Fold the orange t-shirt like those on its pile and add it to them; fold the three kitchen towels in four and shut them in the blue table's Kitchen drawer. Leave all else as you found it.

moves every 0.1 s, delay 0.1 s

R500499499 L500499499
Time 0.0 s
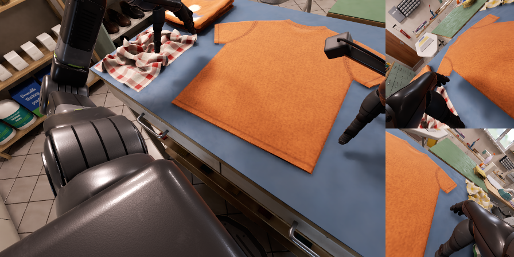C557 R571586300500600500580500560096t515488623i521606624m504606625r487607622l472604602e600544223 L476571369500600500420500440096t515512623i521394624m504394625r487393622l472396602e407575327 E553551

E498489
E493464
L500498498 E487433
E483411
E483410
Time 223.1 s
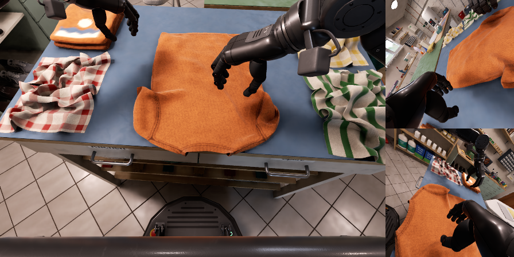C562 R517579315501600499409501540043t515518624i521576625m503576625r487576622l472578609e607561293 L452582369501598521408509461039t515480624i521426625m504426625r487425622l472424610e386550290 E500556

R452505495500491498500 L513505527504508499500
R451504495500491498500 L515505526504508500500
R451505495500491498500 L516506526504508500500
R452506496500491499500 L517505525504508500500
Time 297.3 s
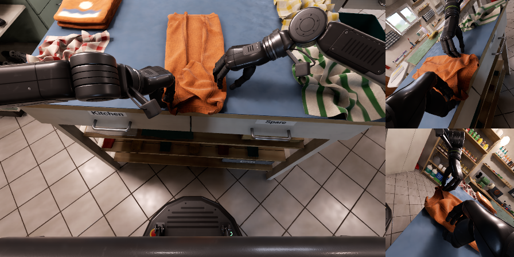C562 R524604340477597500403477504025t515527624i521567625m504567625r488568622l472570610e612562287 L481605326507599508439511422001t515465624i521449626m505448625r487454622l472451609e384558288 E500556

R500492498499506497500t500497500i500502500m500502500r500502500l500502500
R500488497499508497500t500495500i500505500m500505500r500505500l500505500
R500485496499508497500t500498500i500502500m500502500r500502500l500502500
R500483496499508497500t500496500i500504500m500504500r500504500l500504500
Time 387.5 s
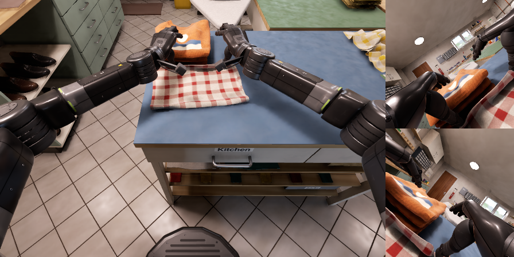C555 R526596410481574565479432570093t515493624i521601626m504602625r488601622l472600604e590573299 L484597405520574565478568430092t515505625i521398625m504398626r487401622l472401605e412575301 E500549

R500490500498500499500t500505501m500499500r500497500l500498501 L500491496498500501500t501500500m500500499r500502500l500502501
R500491500497500499500t500501500i500504499m500498500r500499500l500501500 L500492495497500501500t500496501i500503501m500501500r500502500
R500489500t500502500m500499500r500498500l500498501e499481505 L499491495497500501500t500501500i499500500m500499500r500500499l500499500
R499489499497500499500t500505501i500503499m500499500e499480505 L499490495497500501500t500497500i500502500m500501500r500502500l500501500
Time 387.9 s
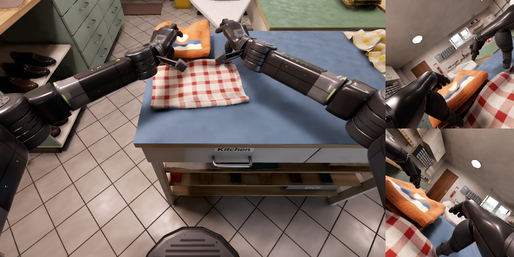C555 R526593410481576562478435573089t515496625i521601626m504600625r488599622l472599605e590567301 L484594403519576562477565428089t515503626i521401626m504398626r487403622l472403606e411571301 E500549

R499489498495500498500t500501500i500499500m500496500r500498500l500499501 L499491495495500501500t500503499i500500499m500502500r500501500l501500500e498481504
R500489497493500498500t500503500i500497500m500495500r500496500l500498501 L499490494494500502500t500499499i500503500m500504500r500504500l500501500
R501489496493500498500i500496499m500495500l500497501 L498489493493500502500t500499499i500504500m500505500l500502501
R501490494493500498500t500502499i500492499m500495500r500495500l500496502 L499490492493500502500t500497500i500504500m500505500r500504500l500501501
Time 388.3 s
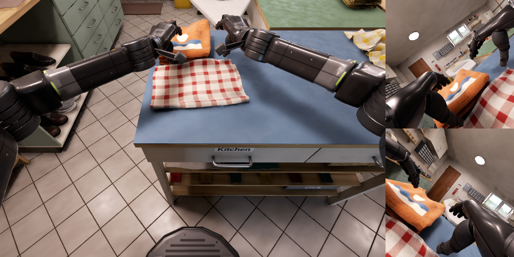C555 R526589409483581556477441577082t515500625i521598626m504596625r488595621l472596607e590558302 L483591401518581556476559423085t515503625i521404626m504402625r487405622l472404606e409563302 E500549

R501490492493500498500t500503500i500496500m500495500 L498489491493500502500t500496500i500503500m500505500r500503500l500503502
R501490490493500498500t500504500i500494500m500495500r500495500l500497501 L498490490492500503500t500496500i500503500m500505500r500505500l500502501
R502490488492500498500t500501500i500498500m500499500 L497490489492500503500t500496500i500504500m500505500l500504502
R502491486492500497500t500505500i500496500r500495500l500496501 L498490489493500502500t500496500m500505500r500505500l500503501
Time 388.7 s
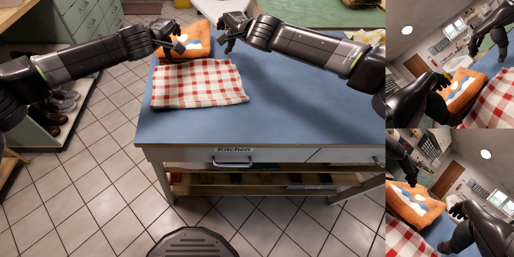C555 R526586406485586548475449583072t515503625i521590625m504591625r488590621l473591609e591549302 L483588398515587548474550417075t515498625i521408626m504408625r487410621l472406608e408556303 E500549

R502491485493500497500t500501500m500498500r500498500 L497489488493500502500t500496500i500503500m500505500l500504501
R502491484493500498500t500504500i500495500m500495500r500495500l500495500 L497490487493500502500i500504500m500505500r500505500l500506501
R503490483493500498500t500504500i500495500e504482496 L497490486493500502500t500496500m500505500r500504500l500505501
R503490481493500498500i500495500m500495500r500495500l500495500 L496490485493500502500t500492500i500508500m500505500r500505500l500506500
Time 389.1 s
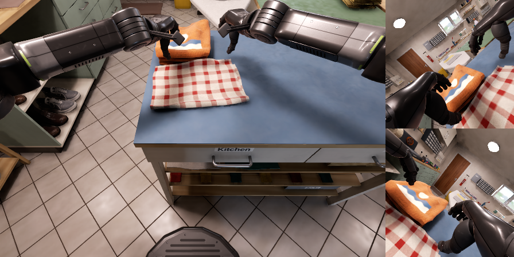C555 R527584400488591540474458587065t515507625i521586625m504587625r488585621l473585609e593543300 L481585393513591540473542413065t515494625i521413626m504414625r487416621l472413609e407551302 E500549

R503491479493500498500t500504500i500495500m500495500r500496500 L495489485493500503500t500496500i500504500m500505500r500504500
R503492478492500498500t500504500i500495500m500495500r500495500l500496500 L495489484493500503500t500493500i500504500m500505500r500505500l500504500e497484498
R503491478492500497500t500504500i500495500m500495500r500495500l500497500 L496490484492500502500t500497500i500504500m500505500r500504500l500503500e498483498
R504491477493500497500t500508500i500495500m500495500r500495500l500495500 L496490483492500502500t500496500m500505500r500505500l500506500e497486497
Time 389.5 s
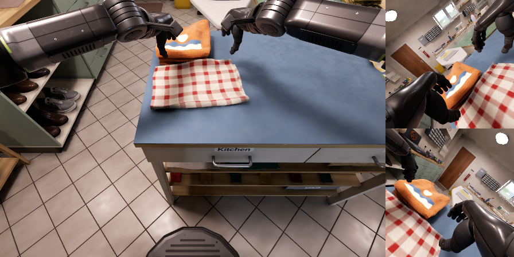C555 R529581392491595531473468591054t515511625i521580625m504581625r488579621l473581609e596538298 L479581387509595531472532410052t515487625i521419626m504421625r487421622l472419609e405544301 E500549

R504490475493500498500t500504500i500495500m500495500r500496500 L495489483493500502500t500496500i500505500m500505500r500504500
R503493479494500499500t500504500i500496500m500495500 L496490485495500502500t500496500i500505500
Rt500501500i500499500m500499500 Lt500496500
R500499496t500506499i500497499m500499499 Lt500496499m500502499
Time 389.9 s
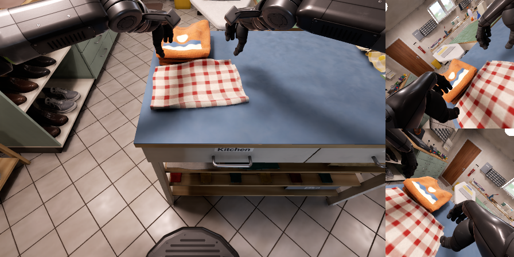C555 R530579384493597524473475593044t515516625i521575625m504576625r488575621l473577609e598535296 L478578382507597524471525407043t515483625i521425626m504425625r487425622l472423609e403541300 E500549

Rt500502500i500499500m500499500 Lt500498500m499500500
Rt500503500i500498500 Lm499500500
Rt499500500i500501500 Lm500499500 B501499500
Ri500501500 B508495500
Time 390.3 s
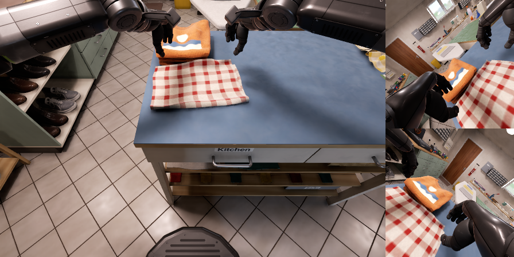C555 R530579384493597524473475593039t515520624i521573625m504575625r488575621l473577609e599535296 L478578382507597524471525407040t515481625i521425626m503426625r487425622l472423609e404541300 E500549

B520488499
L501500502499500500500 B534479498
B544473498
R504503504499500500500 L504502504 B547472498
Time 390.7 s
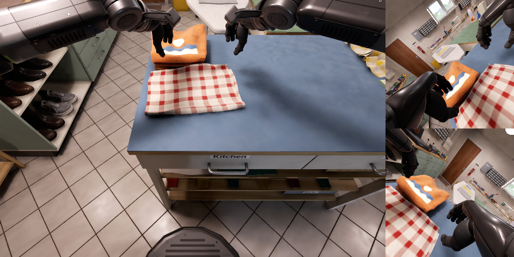C555 R531578385493597524472475593040t515520624i521574625m504575625r488575621l473577609e599535297 L478578382508597523472524407040t515481625i521425626m504425625r487425622l472423609e405542302 E500549

B542475498
B531480498
B516489499
hold
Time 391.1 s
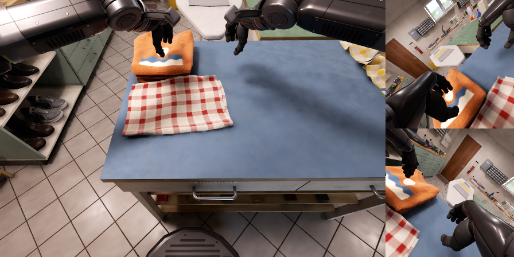C555 R530579383493597523472476593040t515520624i521574625m504575625r488575621l473577609e597534293 L477579380507597522471523407040t515481625i521425626m504425625r487425622l472423609e402541297 E500549

hold
hold
hold
hold
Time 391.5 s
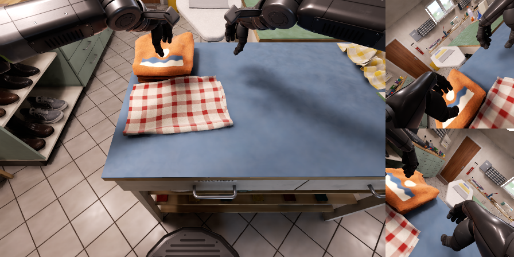C555 R530578384493597523472476593040t515520624i521574625m504575625r488575621l473577609e599535297 L478578382507597523471524407040t515481625i521425626m504425625r487425622l472423609e404541301 E500549

hold
hold
hold
hold
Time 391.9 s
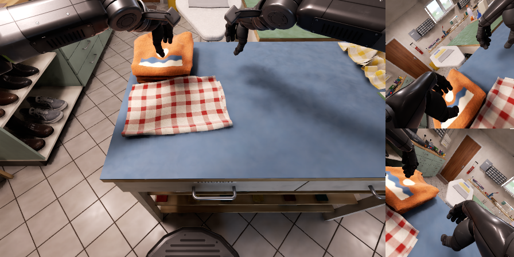C555 R530579384493597523472476593040t515520624i521574625m504575625r488575621l473577609e598535296 L478578381507597523471524407040t515481625i521425626m504425625r487425622l472423609e403541300 E500549

hold
R500499484499494499500m500499500r500499500 L506499501499505501500
R499499469498488499500m499500500l500499500 L513499501497510502500t500499500i500501500m500501501
R499498459498485498500i500499500m500499500 L517498501497514502500
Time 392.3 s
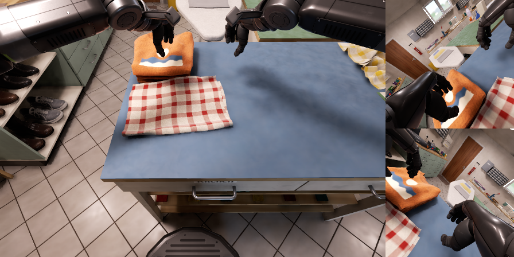C555 R530579378493597522465477591040t515520624i521574625m504574625r488575621l473577609e602535293 L480579382507598521466522409040t515481625i521425626m504425625r487425622l472423609e405541300 E500549

R499498461498485498500i500501500 L518498500497514502500m500499500r500501500
R499499462497485498500t501505500i500498500m500499500e518499485 L517499501497514503500m500501500
R498500465497484499500t500501500i500499500e516500486 L518500501496514503500l500501500
R497500467497484498500t501504500i500498500m500499500r500499500e513500488 L518500500496514503500m500501500
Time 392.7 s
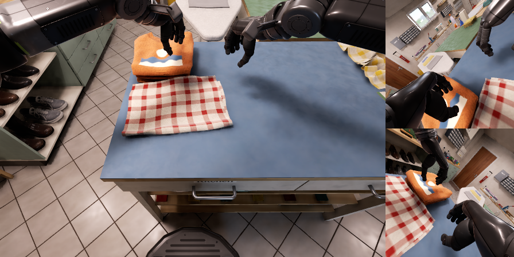C555 R529578364491598517447481583036t515522624i521573625m504573625r488574621l473576609e609534287 L487578382507599515448516416039t515480625i521426626m504426626r487426622l472424609e411541304 E500549

R497499469497484498500t500499500i500501500l500499500e511502490 L518499499497514502500t500499500i500501500m500501500r500501500
R497499470497485498500i501500500e510503491 L518500499497514502500
R497501472497485499500i500499500e509504492 L518501499496513502500
R496499475497485499500i500499500 L519500498496513502500
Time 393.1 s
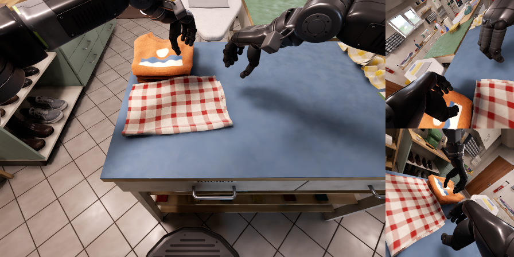C555 R528579352490599512431485571036t515521624i521573625m504573625r488574621l473575609e613535284 L494579382506599508433510427037t515479625i521427626m504427626r488427622l472424609e419543307 E500549

R497500477497485498500i500501500 L519500497497514503500l500501500
R496501479497484498500i500500501 L519501497497514503500
R496501481498485498500i500499500 L519501496497513503500
R496503483498487498500i500499500 L520503496497512502500
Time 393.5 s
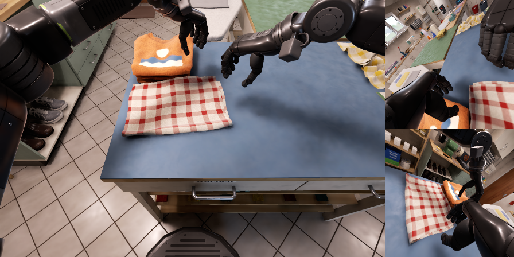C555 R527580344491599507417489555036t515521624i521573626m504573625r488574621l473575609e614537283 L502580381503600503420504440037t515479625i521427626m504427626r488427622l472425609e429544309 E500549

R496506484499489498500 L520506495498512503500
R495512485499489499500 L521511495498511503500
R495517486499489499500 L521516494499511504500
R495521488499490499500 L522522494499511503500
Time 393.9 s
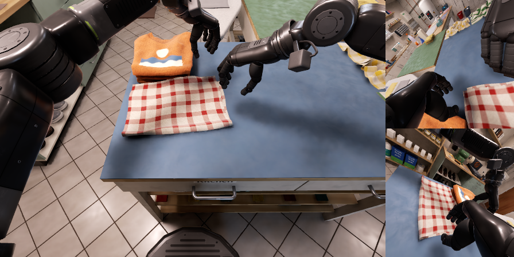C555 R526584339492600504410491542036t515521624i521572625m504573625r488574621l473575609e615540283 L510584380499600500412499453037t515479625i521427626m504427626r488427622l472425609e440546311 E500549

R495523490499490499500 L522523495499511503500
R494525491499490499500e497510505 L523526494498510503500
R494525493500490499500 L521525494498510503500
R496516495 L514516495499507502500
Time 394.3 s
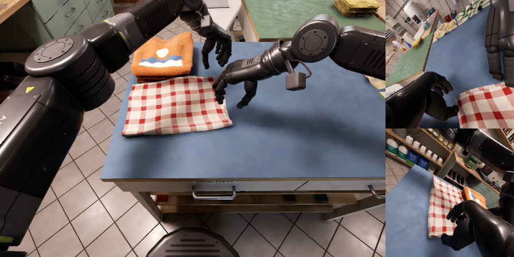C555 R524594335493600502405493529036t515521624i521572625m504573625r488574621l473575609e614544284 L519594378494600498406494466037t515479625i521427626m504427626r488427622l472425609e454550310 E500549

R497506497 L505506497500503501500
hold
hold
R499499499
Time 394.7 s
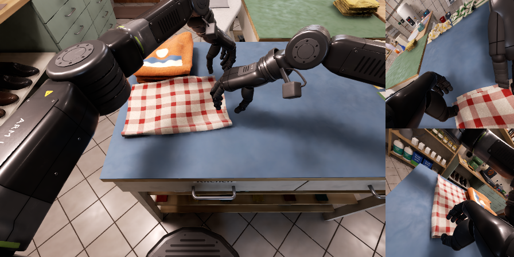C555 R523596335493600502404493527036t515521624i521572625m504573625r488574621l473575609e613545285 L520596377493600498405493469037t515479625i521427626m504427626r488427622l472425609e457551309 E500549

hold
R500500499 L500500498
R500506499 L499505498
R500512499 L499512498
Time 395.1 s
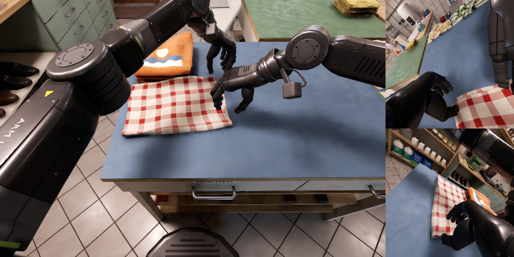C555 R523597335493600502404493528036t515521624i521572625m504573625r488574621l473575609e613546285 L521597377493600498405493469037t515479625i521427626m504427626r488427622l472425609e457551309 E500549

R501517500 L498516498
R501517500 L499517498
R501516499 L499516498
R501514499 L499515498
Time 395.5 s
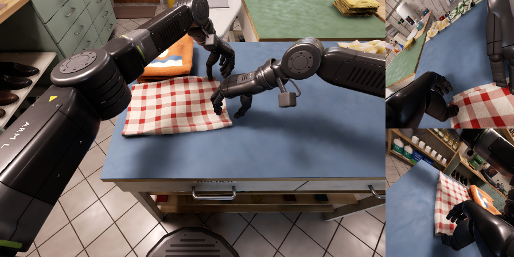C555 R524604335493600502404493528036t515521624i521572625m504573625r488574621l473575609e614549285 L520604377493600498405493469037t515479625i521427626m504427626r488427622l472425609e457555309 E500549

R501513499 L498513497
R500511500 L498510497
R499508499 L498507498
R499504499 L499504498
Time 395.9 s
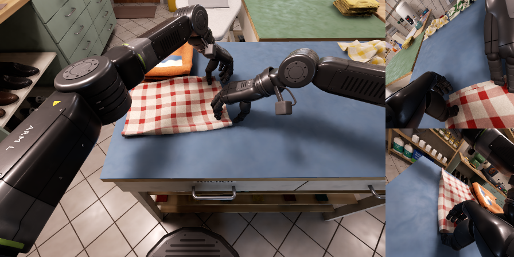C555 R525608335493600502404493528036t515521624i521572625m504573625r488574621l473575609e614551285 L520608377493600498405493469037t515479625i521427626m504427626r488427622l472425609e456558309 E500549

R499501499 L499502498
hold
Li501500500
Rr500498500l500498500 Lt500499500i501501500m500501500r500502500l500502500
Rt500504500i500497500m500499500r500493500l500494500 Lt500494499i500503499m500502499r500507500l500506500e501497500
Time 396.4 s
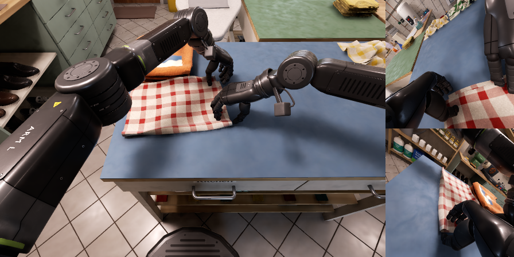C555 R525609335493600502404493528036t515521624i521572625m504573625r488573621l472575609e614552285 L521609377494600498405494469036t515479625i521428625m504428626r488427622l472425609e456558309 E500549

Rt501509498i500495499m500498499l500494500e499497501 L498501498t500490498i500505499m500503499l500506500
Rt501512498i500494499m500497499 L497501498t500488497i500507499m500504499
Rt501512498i500494499m500496500r499498500l500497500 L497501498t501490498r500502500l500502500
R498499499t500507499m500497500r499498500 Li500505500m500503500r500502500l500502500
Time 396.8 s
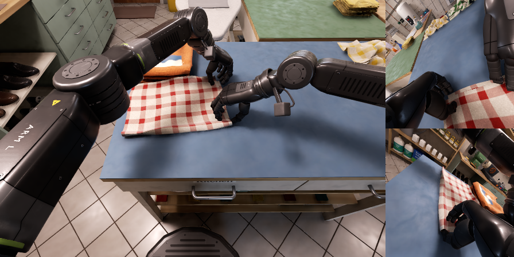C555 R525609335493600502404493528021t516532622i521566625m504570624r488567621l472569609e613551285 L520609377494600498405494469019t516467622i521434624m504432624r488434622l472431609e455557309 E500549

R498499499t500502500m500497500r500497500l500497500 Lt499507502i500498501m500501501r500498500l500498500
Ri500498500m500497500r500497500l500497500 L497500498m500500501
R498499500t500501500i500498500r500497500l500497500 Lt499506502i500499501m500501501r500499500l500499500
R497499500m500498500r500497500l500497500 L497500497t500498500m500501500r500505500l500505500
